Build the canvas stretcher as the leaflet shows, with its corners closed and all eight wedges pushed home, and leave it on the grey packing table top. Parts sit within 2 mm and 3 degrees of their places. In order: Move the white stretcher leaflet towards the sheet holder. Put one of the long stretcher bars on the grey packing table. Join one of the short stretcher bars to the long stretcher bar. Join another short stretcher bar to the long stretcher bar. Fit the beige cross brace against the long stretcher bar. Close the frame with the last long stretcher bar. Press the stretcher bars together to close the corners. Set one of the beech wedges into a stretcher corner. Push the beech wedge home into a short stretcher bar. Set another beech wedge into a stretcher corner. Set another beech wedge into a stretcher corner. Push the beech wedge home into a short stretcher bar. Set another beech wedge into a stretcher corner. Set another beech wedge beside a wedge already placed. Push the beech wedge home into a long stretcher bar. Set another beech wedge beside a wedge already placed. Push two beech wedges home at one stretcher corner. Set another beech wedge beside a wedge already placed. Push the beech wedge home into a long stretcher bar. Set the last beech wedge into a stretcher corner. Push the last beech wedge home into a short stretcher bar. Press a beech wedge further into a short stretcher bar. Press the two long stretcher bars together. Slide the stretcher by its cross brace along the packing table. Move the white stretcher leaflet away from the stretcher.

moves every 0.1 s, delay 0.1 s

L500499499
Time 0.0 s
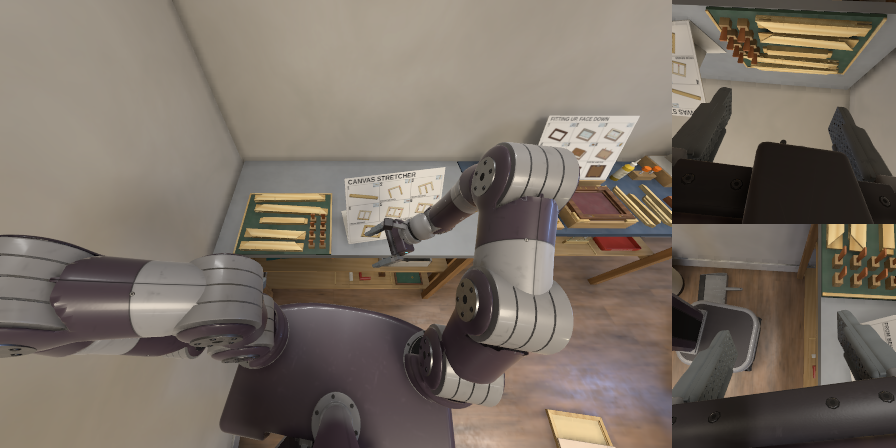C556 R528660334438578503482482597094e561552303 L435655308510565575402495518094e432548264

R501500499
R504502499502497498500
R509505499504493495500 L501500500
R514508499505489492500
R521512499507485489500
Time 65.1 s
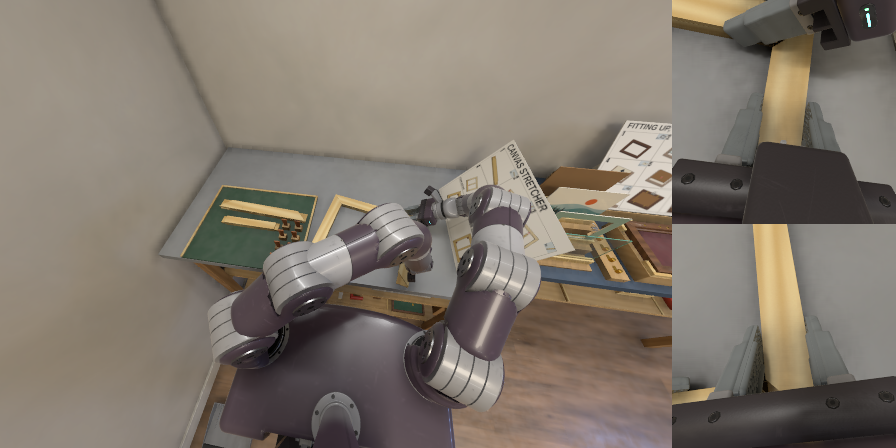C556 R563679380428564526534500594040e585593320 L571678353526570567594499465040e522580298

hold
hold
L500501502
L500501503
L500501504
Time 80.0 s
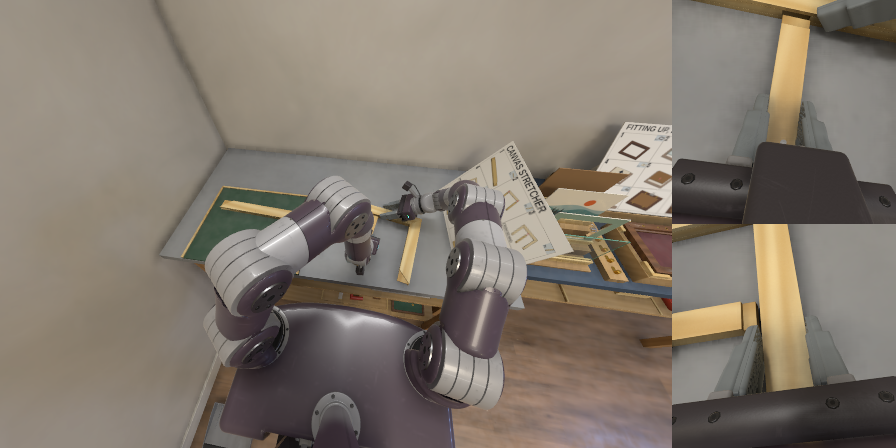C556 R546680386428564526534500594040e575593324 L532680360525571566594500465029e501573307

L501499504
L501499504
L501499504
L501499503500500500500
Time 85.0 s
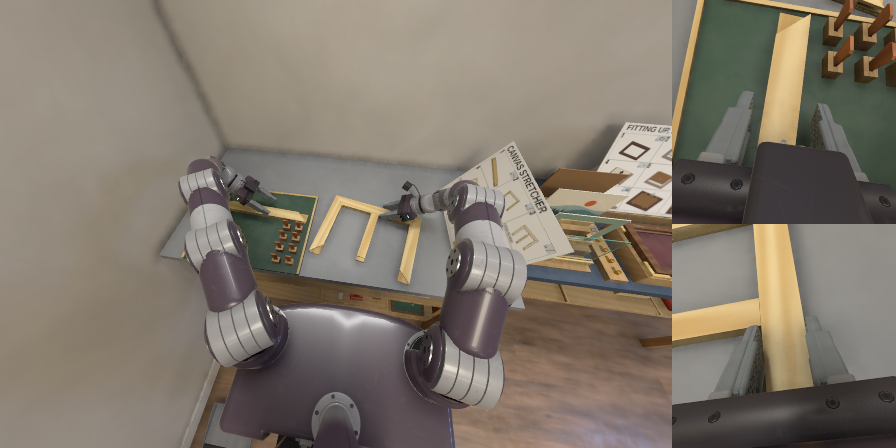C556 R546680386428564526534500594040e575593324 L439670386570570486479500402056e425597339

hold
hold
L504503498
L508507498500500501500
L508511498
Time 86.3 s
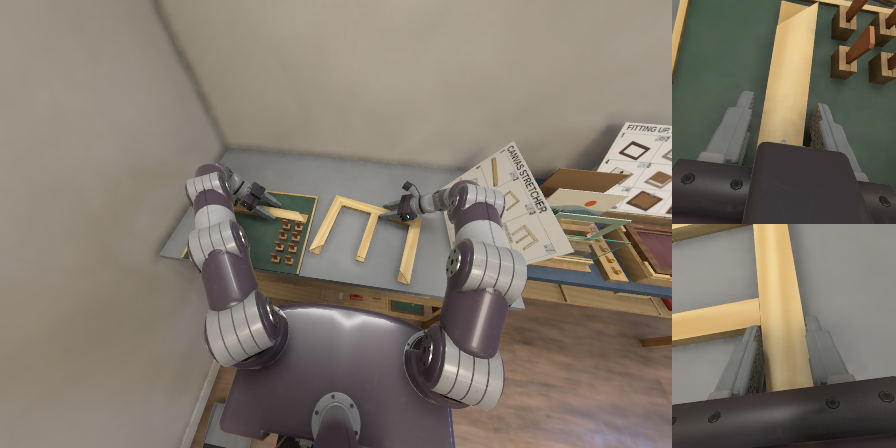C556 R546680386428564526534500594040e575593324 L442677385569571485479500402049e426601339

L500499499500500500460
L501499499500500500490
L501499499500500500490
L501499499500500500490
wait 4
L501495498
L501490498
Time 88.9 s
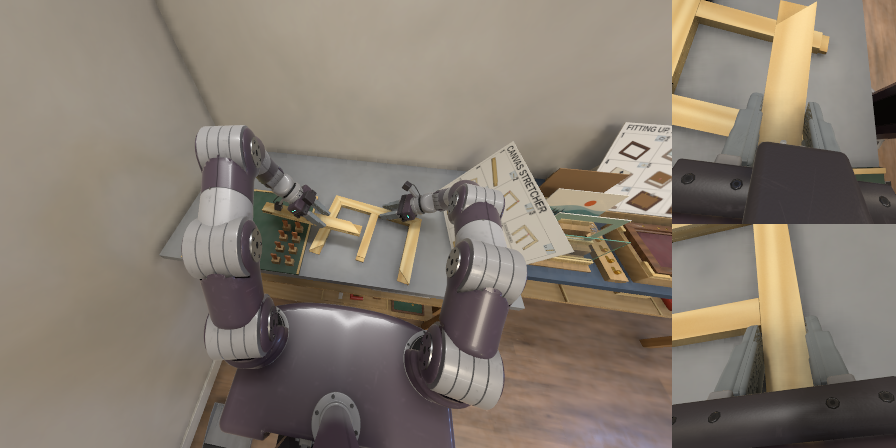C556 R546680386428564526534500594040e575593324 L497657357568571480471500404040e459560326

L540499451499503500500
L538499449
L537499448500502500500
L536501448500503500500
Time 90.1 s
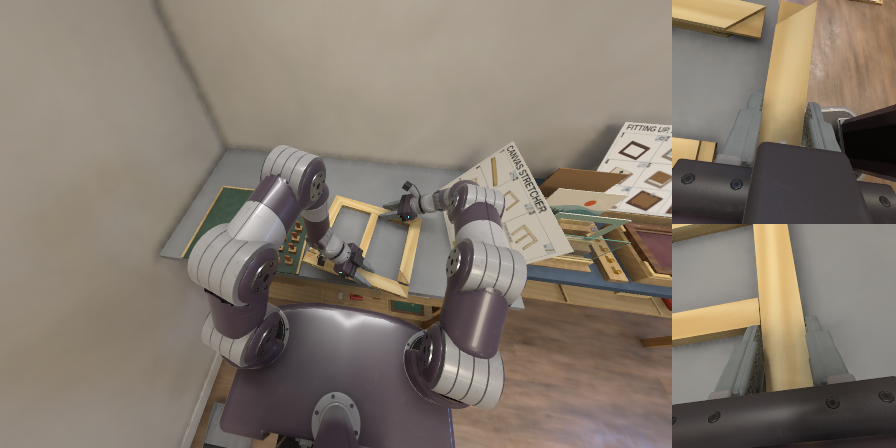C556 R546680386428564526534500594040e575593324 L529676316567570474465499406040e484568319

hold
hold
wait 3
L498500499
hold
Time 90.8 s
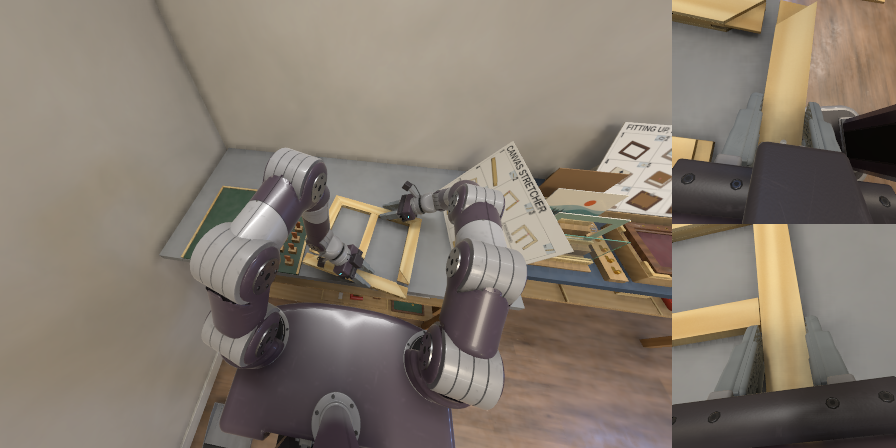C556 R546680386428564526534500594040e575593324 L528677316566570475465499406040e484568319

hold
L499499499
hold
L499500499501500500500
L500501500
L501502501
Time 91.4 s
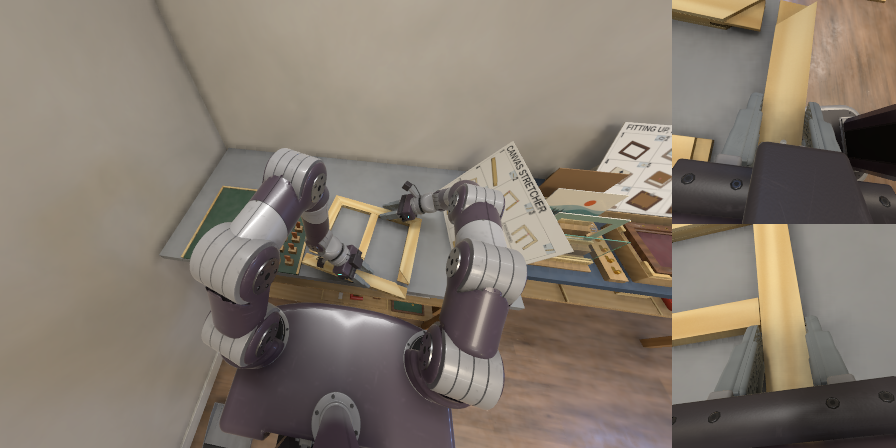C556 R546680386428564526534500594040e575593324 L528677316566570475465500406040e484568319

L501503501501500501500
L501503500
L500502500
L500502501
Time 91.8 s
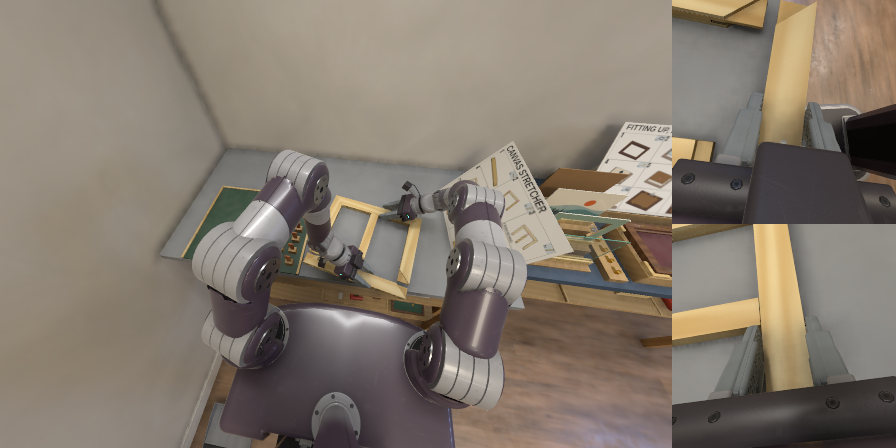C556 R546680386428564526534500594040e575593324 L529679316566571475465500406040e484570320

L500502501501499500500
hold
hold
hold
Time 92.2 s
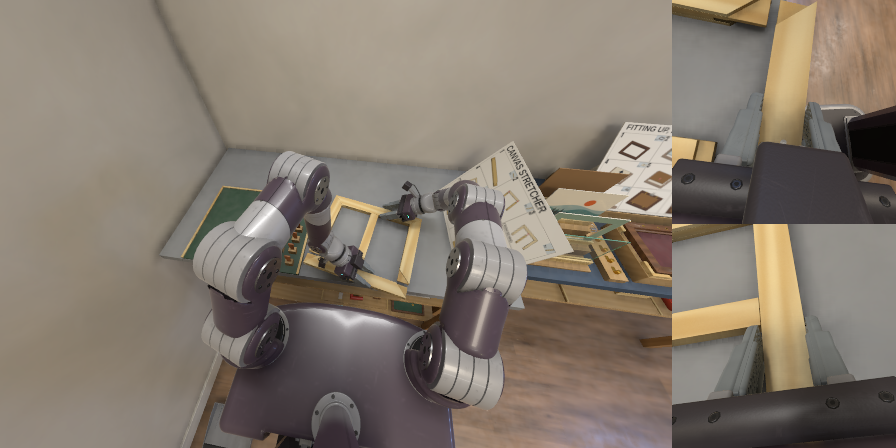C556 R546680386428564526534500594040e575593324 L529679317566571477466501406040e485570320

L501500500
L502501502500501499500
L501501503
L501500504
L501500505
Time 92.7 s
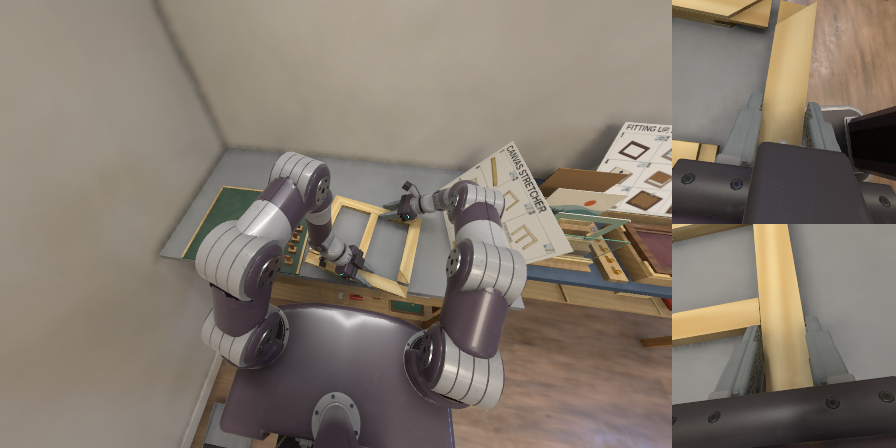C556 R546680386428564526534500594040e575594324 L530680318566571476465501406040e485571321

L501500504
R499499498 L501500504
R499499498500499500500 L502500505
R499499498 L502500505
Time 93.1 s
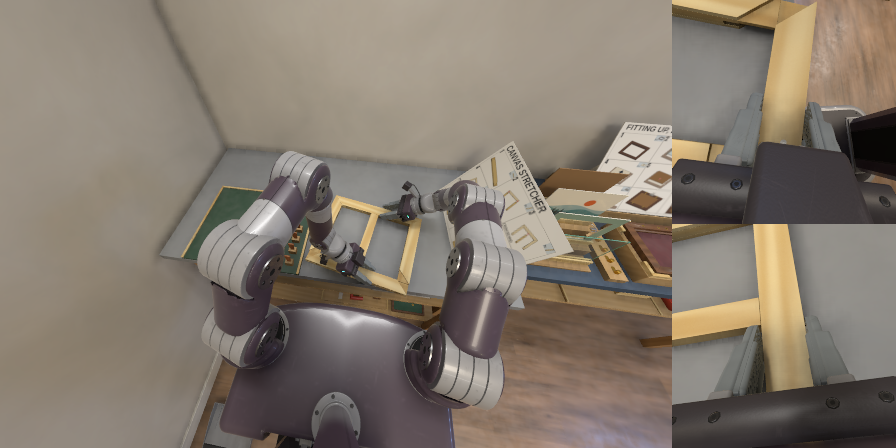C556 R546680386428564526534500594040e575593324 L531680320566571475465501406040e485572322

R499499498 L502500506
R498499497 L502500507
L502500507
L502500506
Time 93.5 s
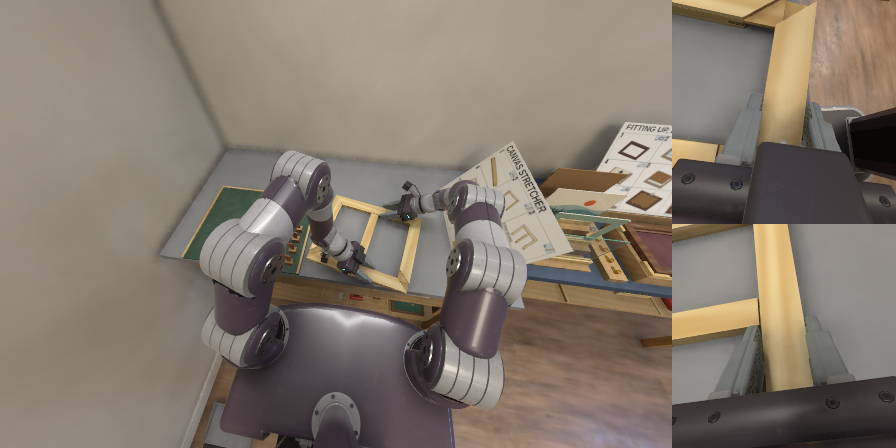C556 R546680387428564527534499594040e575593324 L531680322566571475465500406040e485572323

L502500505
hold
hold
hold
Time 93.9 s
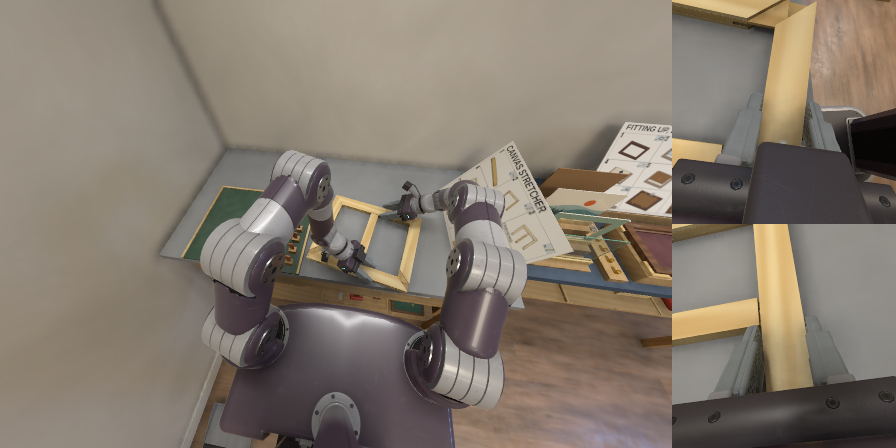C556 R546680386428564526534500594040e575593324 L531680322566571475465500406040e485572322

L502500504
L503500505502501500500
L504500507
L504500508
L503500507
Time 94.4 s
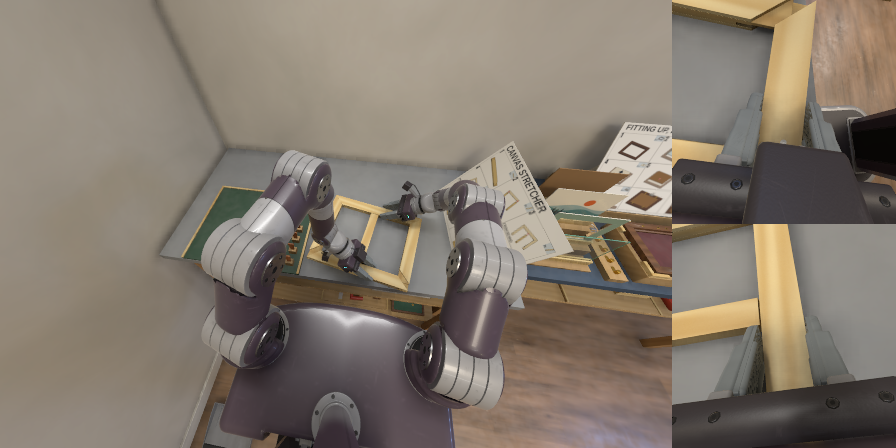C556 R546680386428564527535500594040e575593324 L532680324566571476466500406040e486572323

L502500506
L502500505501502499500
R498499496 L502500505
L502500507
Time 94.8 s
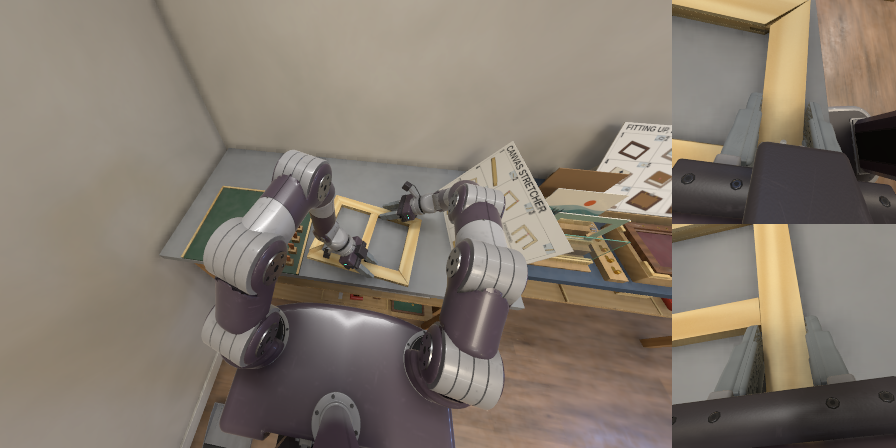C556 R546680386428564527535500594040e575593324 L533680326566571475465500406041e486572324

R498499496500497500500 L503499509
R497500495 L503499511
L503499511
R496501492 L504499512
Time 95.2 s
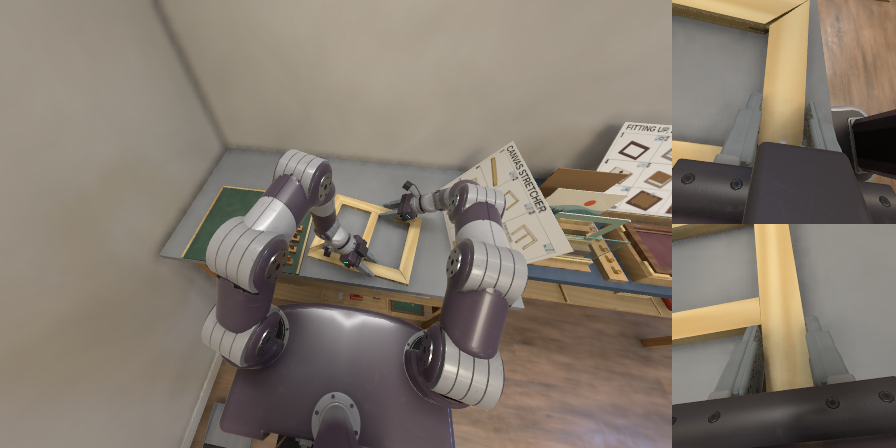C556 R546679387428564528535498594040e575593324 L533680327566571474464498407041e486573325

L504499512
R499499499500500500500 L499499499500500500500
hold
hold
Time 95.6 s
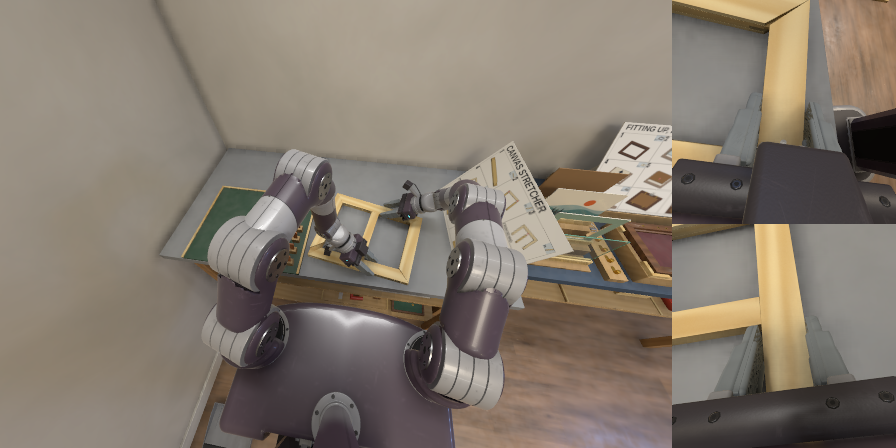C556 R547680387429564528535498594040e575593323 L533680327566571474465498406041e486573324

hold
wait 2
L500499498
L501499498
L501499497
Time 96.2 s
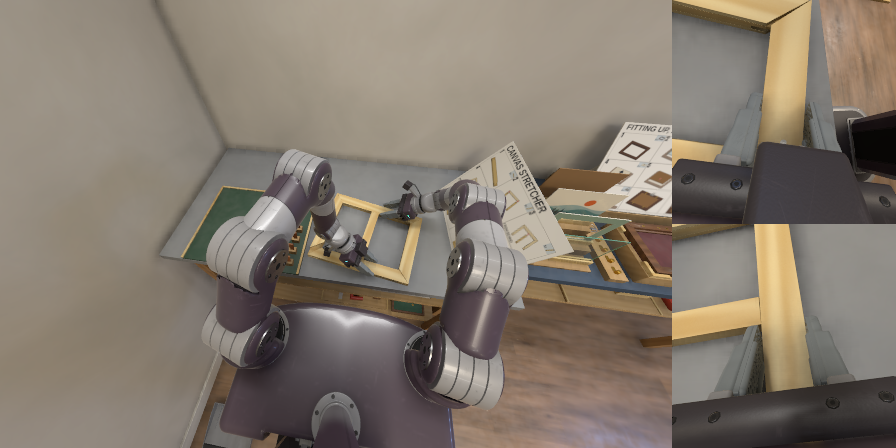C556 R547679387429564528535498594040e575593323 L533680327566571474465498406041e486573324

L501499497
hold
hold
hold
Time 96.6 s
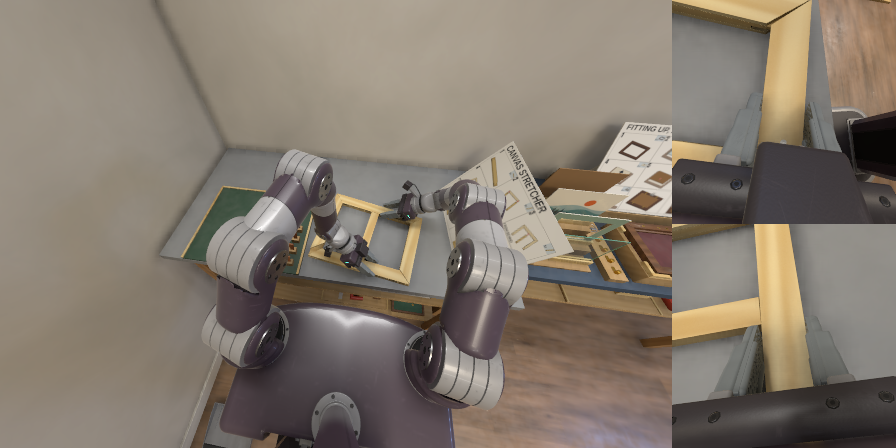C556 R547679387429564528535498594040e575593323 L534680326566571474465498406041e486573324

L500500497
hold
L500499496
hold
L500499497
hold
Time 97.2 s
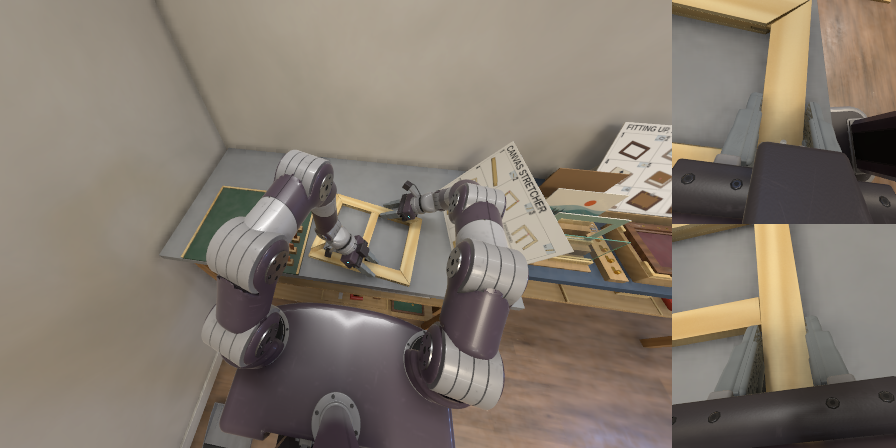C556 R546679387429564528535498594040e575593323 L534680326566571474465498406041e486573324

hold
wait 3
L499499500
L500499501
L500499502
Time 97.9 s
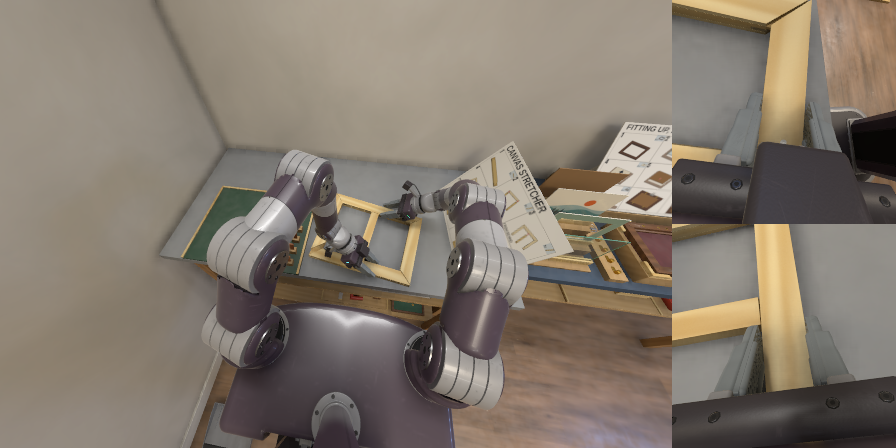C556 R547679387429564528535498594040e575593323 L534680326566571474465498406041e486573324

L501499503
L501499504
L502499504
R498500496 L502499505
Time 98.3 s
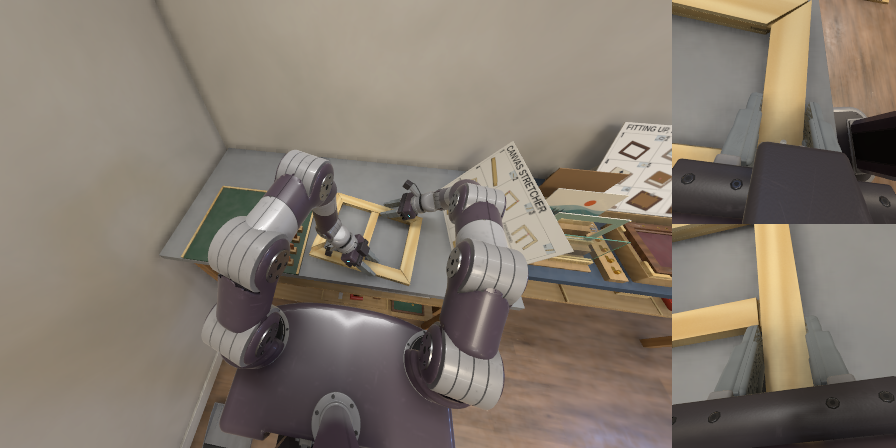C556 R547679388429564529536497593040e575593324 L535680327566570473465498406041e487573324

L502499506
L502499507
L503499507
hold
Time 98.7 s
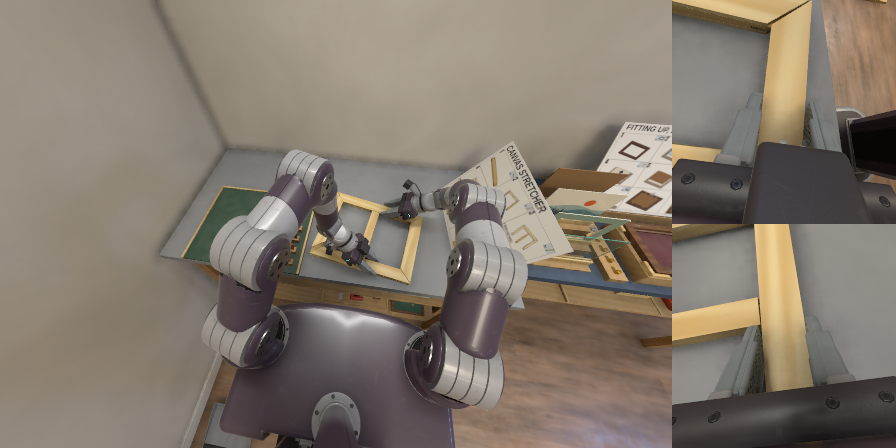C556 R547679388429564529536497593040e575593324 L535680328565571472464497407041e487574325

hold
hold
hold
L502499506
L501499507
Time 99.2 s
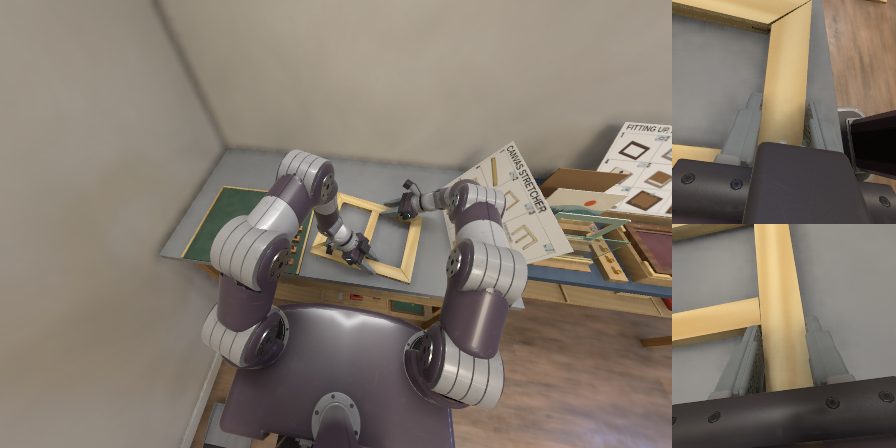C556 R547679388429564529535497594040e575593324 L535680328565571472464497407041e487574325

L501499508
L501499508
L500499509
L500499509
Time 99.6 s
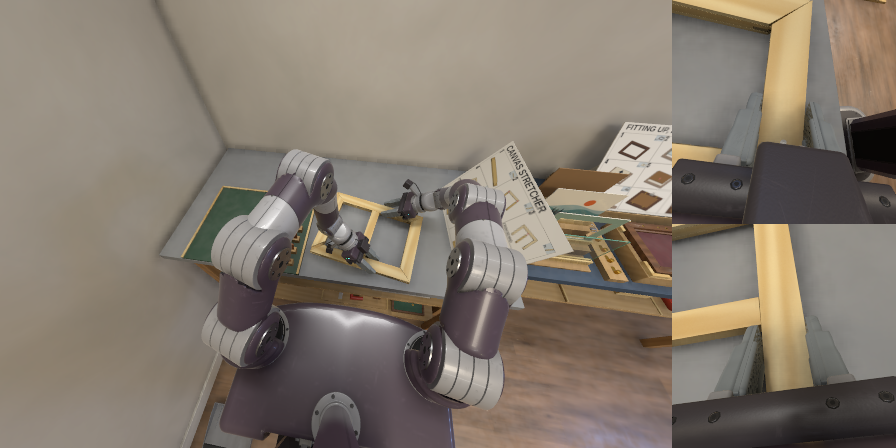C556 R547679389429564529535496593040e575593324 L535680329565570472464496407041e486574326

L501499509
L501499509
L501499510
L500499509
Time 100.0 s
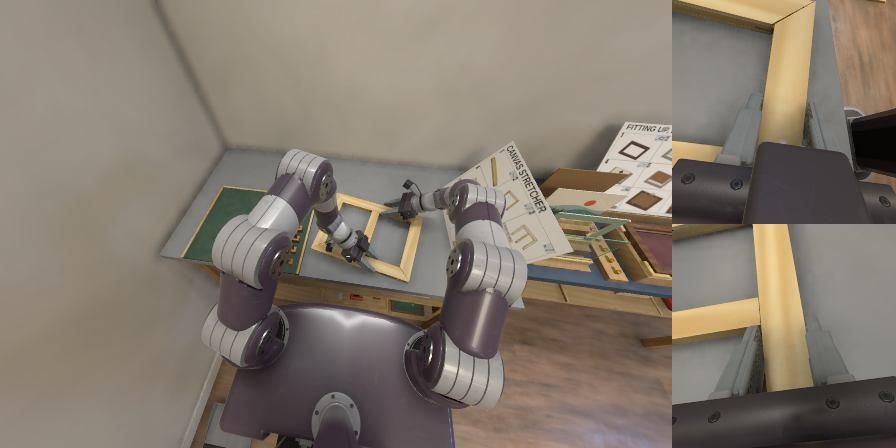C556 R547679388429564529535496594040e575593324 L534680331565570471463496407041e486574326

hold
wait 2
L502499508
L503499509
L503499510
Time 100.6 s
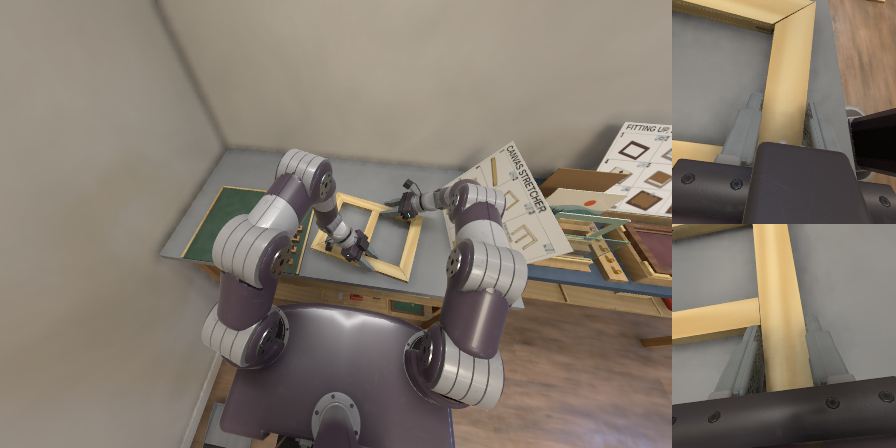C556 R547679389429564530535496593040e575593324 L534680331565570471463496407041e486574327

L504499511
L505499512
L506499512
L506498513
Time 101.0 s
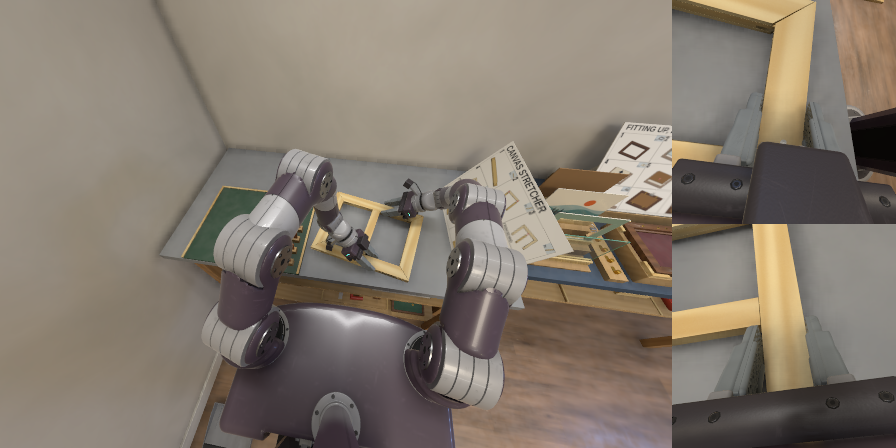C556 R548678389430564530536495593040e575593324 L535680332565570470463495407041e486575327

L506498513
L507498514
hold
L506498514
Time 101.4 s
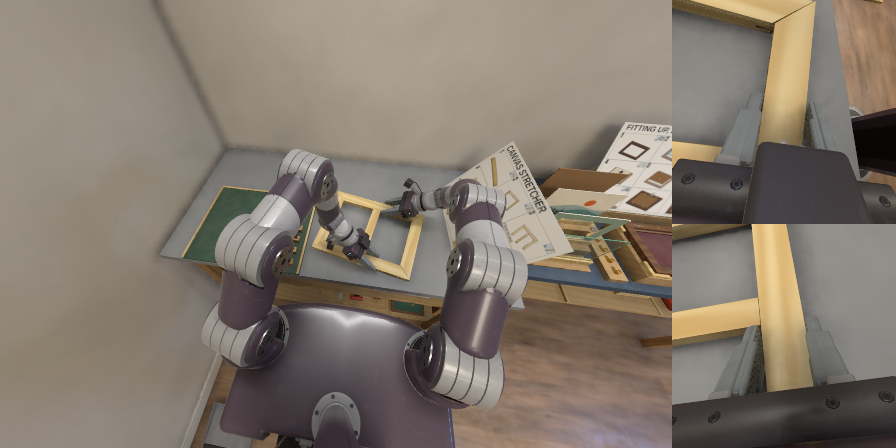C556 R548678390430564531536494593040e575593324 L536680332564570470463494407041e487575327

hold
R500499499500500500500 L500499499500500500500
hold
hold
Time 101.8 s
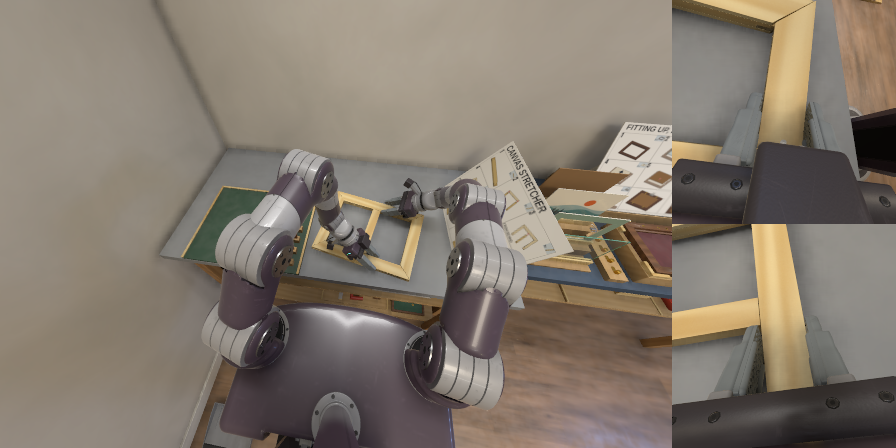C556 R548678390430564531536495593040e575593323 L535680332564571470463493407041e487575327

L499499499
hold
hold
R499499499500500500514
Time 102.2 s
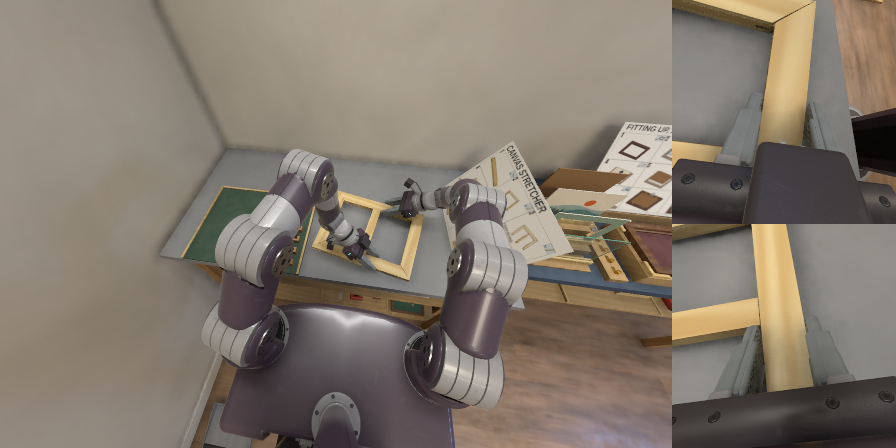C556 R548678390430564531536494593040e575593323 L535680332564570470463494407041e487575327

hold
hold
hold
R499498499
R499495499
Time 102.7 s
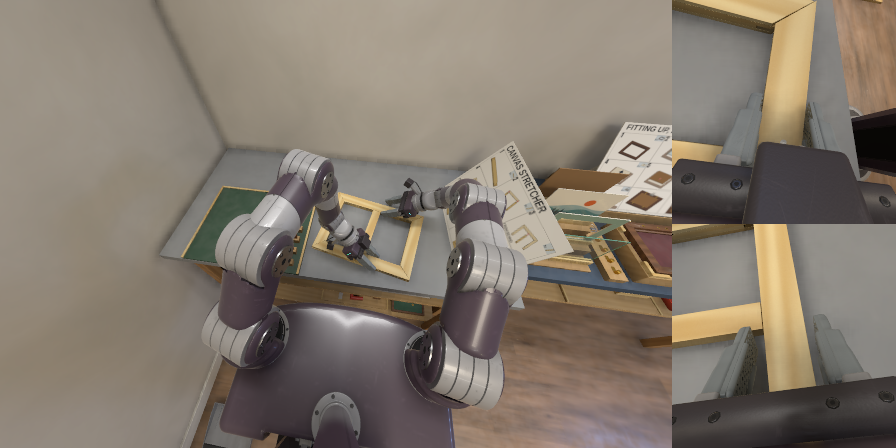C556 R548678390430564531536495593054e575593323 L535680332564571470463494407041e487575327

R499491498
R499486498
R499481498
R499477497499501500500
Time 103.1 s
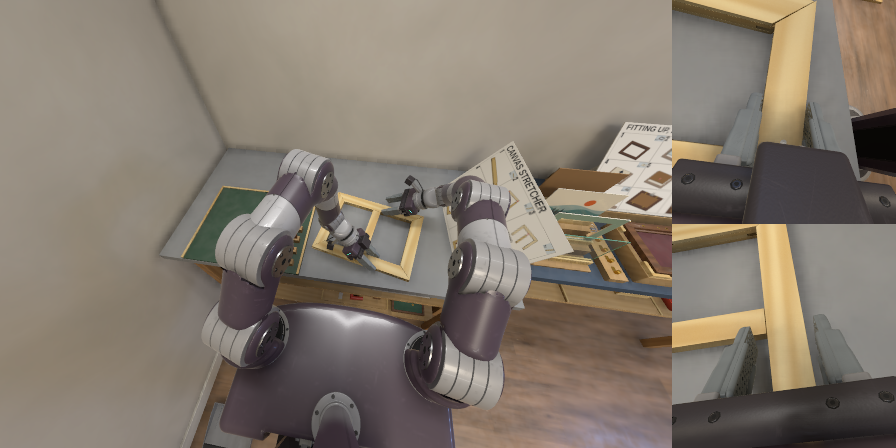C556 R548672390430564531536494593054e574588322 L535680332564571470463494407041e487575327

R499476495497505501500
R500482492492514505500
R502490488486523508500
R503496485483529510500
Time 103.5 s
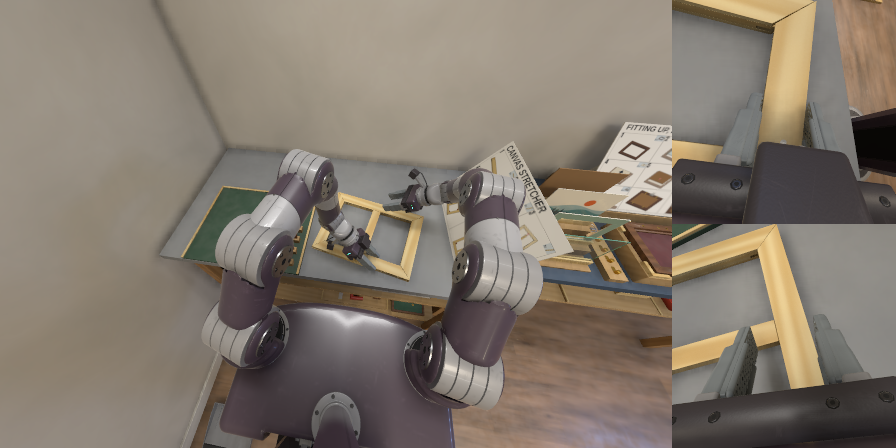C556 R548665386433564538554508584054e574578318 L535680332564570470463494407041e487575327

R503499484482531511500
R503500484482532513500
R503500484483532514500
R503500483484532514500
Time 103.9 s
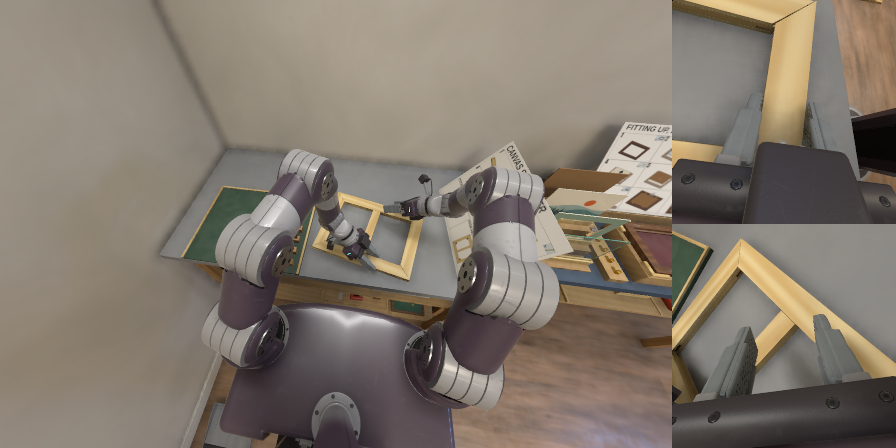C556 R550665380442564551581539543054e572571312 L535680332564570470463494407041e487575327

R503500483484531515500
R503500483485531516500
R503500484486532517500
R503500484487532517500
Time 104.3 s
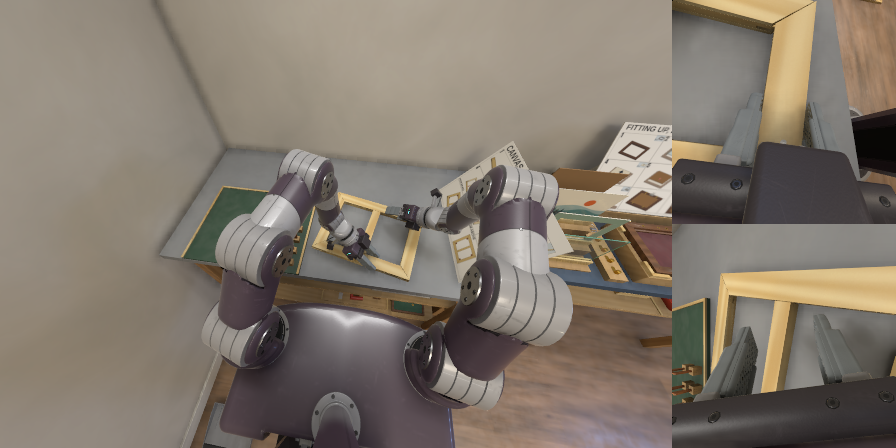C556 R552665373454564562577564491054e570566307 L535680332564570470463494407041e487575327

R504500483488531518500
R504500483489531519500
R504500484490532519500
R504500483491532519500
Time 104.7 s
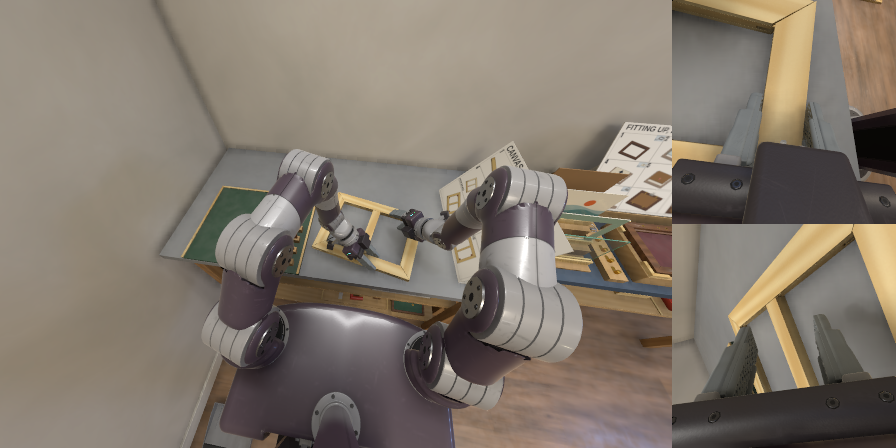C556 R555666366467564569541576449054e567563303 L535680332564570470463494407041e487575328

R504500483492531519500
R504500483493531520500
R503500483494532521500
R503500483495532521500
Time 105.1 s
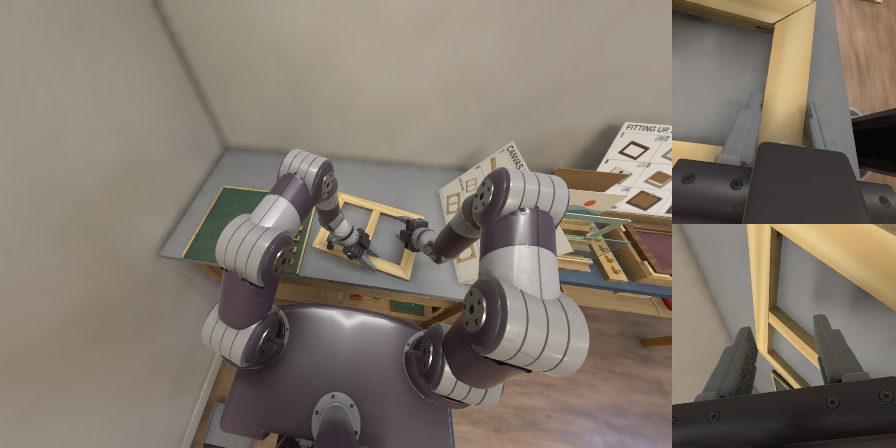C556 R557666359482565574488573433054e564561300 L535680332564570470463494407041e487575328

R504500483496532521500
R505500482497532521500
R505500482498532521500
R504500482499532521500
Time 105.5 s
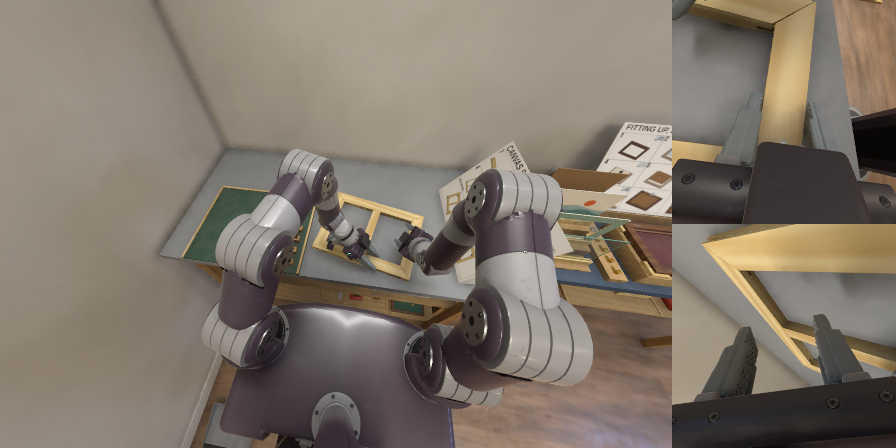C556 R559666351498565576436557449054e560560299 L536680332564570470463494407041e487575328

R504500482500532521500
R504500482502532521500
R504500482503532521500
R504500482503532521500
